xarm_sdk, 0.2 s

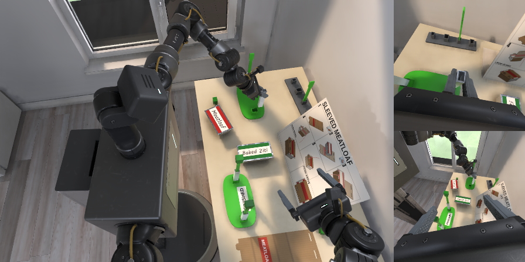R 485 -65 464, -24 82 -52, 88 41 23, 110. L 497 469 167, 70 9 -71, 13 -99 0, 15. Camera 248 -298 1183, -5 49 -87, 100 0 -6
right.set_servo_cartesian([485.1, -64.6, 464.4, 156.2, -55.3, 134.9])
right.set_gripper_position(850)
left.set_servo_cartesian([497.5, 469.3, 166.6, -179.9, -44.9, 7.6])
left.set_gripper_position(113)

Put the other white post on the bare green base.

right.set_servo_cartesian([485.5, -64.9, 464.2, 156.2, -55.3, 134.9])
left.set_servo_cartesian([475.2, 467.1, 152.5, -180.0, -44.9, 7.1])
left.set_gripper_position(3)
